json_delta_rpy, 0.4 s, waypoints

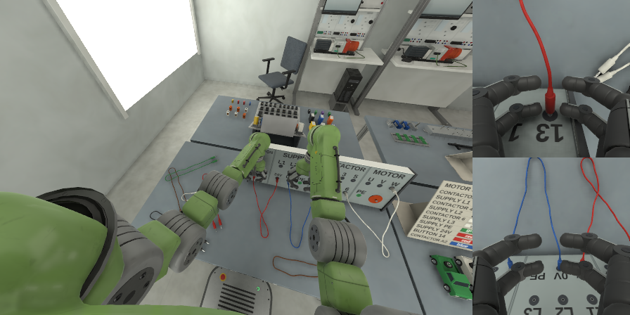R 507 -163 1056, -18 0 -98, 0 100 0, 19, tips 18 -18 131, 18 18 131, -18 18 130, -18 -17 131. L 582 43 923, -13 -1 -99, 0 100 -1, 22, tips 18 19 131, 18 -19 131, -18 -19 131, -18 19 131. Base. Head 14 50. Camera 109 19 1660, 62 16 -77, 25 -97 0

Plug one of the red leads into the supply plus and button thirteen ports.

{"right": {"position": {"x": -0.5, "y": -0.8, "z": 0.1}, "rotation": {"roll": -0.1, "pitch": -0.3, "yaw": 0.2}, "thumb": {"thumb_x": 0.0, "thumb_y": -0.9, "thumb_z": -0.3}, "index": {"index_x": 0.0, "index_y": 0.6, "index_z": 0.3}, "middle": {"middle_x": 0.0, "middle_y": 1.0, "middle_z": -0.1}, "ring": {"ring_x": 0.0, "ring_y": -0.9, "ring_z": 0.5}}, "left": {"position": {"x": -3.9, "y": -1.0, "z": -2.0}, "rotation": {"roll": 0.1, "pitch": -0.1, "yaw": 0.3}, "grip": 0.08, "thumb": {"thumb_x": 0.0, "thumb_y": -5.0, "thumb_z": 0.0}, "index": {"index_x": 0.0, "index_y": 6.4, "index_z": 0.0}, "middle": {"middle_x": 0.0, "middle_y": 6.2, "middle_z": 0.0}, "ring": {"ring_x": 0.0, "ring_y": -7.3, "ring_z": 0.0}}, "base": {"forward": 0.2, "left": 0.3, "turn_left": 0.0}}
